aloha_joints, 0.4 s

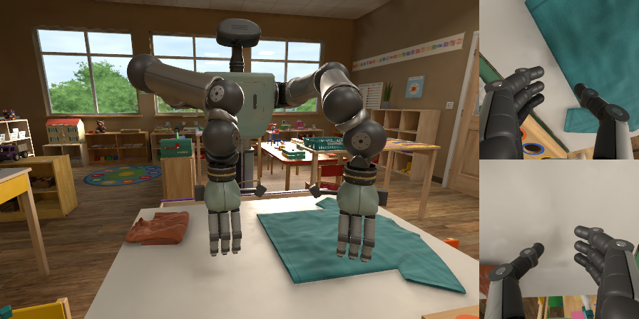R joints 99 16 -113 68 -74 15 142, 635 -134 869, 0 0 -100, 100 1 0, 44, tips 0 -31 145, 23 30 147, 0 30 146, -23 30 147. L joints 99 2 -132 43 -65 36 104, 701 142 867, 0 0 -100, -85 52 0, 43, tips 0 31 145, 23 -30 146, 0 -29 147, -23 -29 147. Torso joints 691. Base. Camera 1105 -182 1167, -96 18 -23, 18 98 0
[1.733, 0.042, -2.305, 0.759, -1.143, 0.622, 1.816, 0.34, 0.000, 0.031, 0.145, 0.023, -0.030, 0.146, 0.000, -0.029, 0.147, -0.023, -0.029, 0.147, 1.727, 0.279, -1.975, 1.190, -1.289, 0.268, 2.483, 0.35, 0.000, -0.031, 0.145, 0.023, 0.030, 0.147, 0.000, 0.030, 0.146, -0.023, 0.030, 0.147, 0.691, 0.000, 0.000, 0.000]

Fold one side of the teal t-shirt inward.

[1.735, 0.043, -2.302, 0.764, -1.144, 0.618, 1.818, 0.34, 0.000, 0.032, 0.145, 0.023, -0.029, 0.146, 0.000, -0.030, 0.147, -0.023, -0.029, 0.147, 1.728, 0.283, -1.974, 1.195, -1.289, 0.267, 2.484, 0.35, 0.000, -0.031, 0.145, 0.023, 0.029, 0.146, 0.000, 0.030, 0.146, -0.023, 0.029, 0.147, 0.691, 0.018, 0.109, 0.000]
